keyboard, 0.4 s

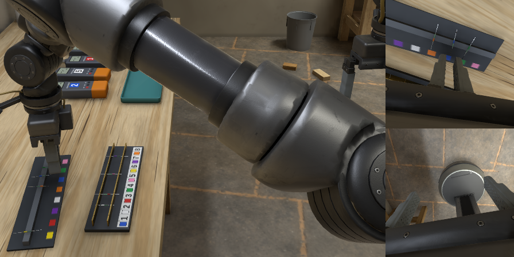R 339 393 759, 0 100 0, 99 0 12, 110. L -258 498 705, 1 100 0, -20 0 98, 14. Camera 1397, 0 51 86, 100 0 0

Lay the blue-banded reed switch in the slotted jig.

L> f4
